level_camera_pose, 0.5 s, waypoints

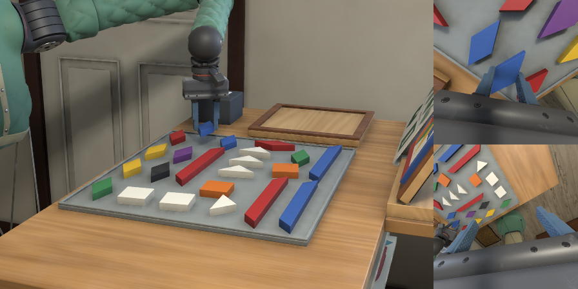R -165 60 1197, 0 100 0, -63 0 -77, 110. L -28 451 1639, 0 100 0, -99 0 -17, 39. Camera 508, 0 29 96, 100 0 0
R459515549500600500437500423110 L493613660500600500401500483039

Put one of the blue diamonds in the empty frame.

L526604677500600501400500508031
